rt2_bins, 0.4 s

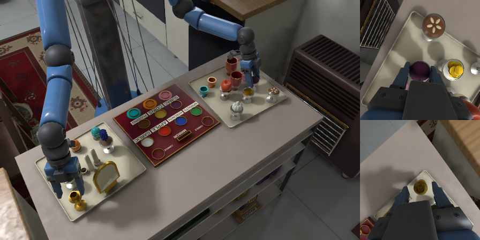R 634 -533 120, 30 -17 -94, -50 -87 0, 61. L 611 377 60, 33 8 -94, 25 -97 1, 52. Base. Camera 1229 -521 1029, -51 38 -77, 62 78 -2

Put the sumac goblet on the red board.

0 128 128 128 128 128 128 90 128 127 136 128 128 128 128 128 128 128
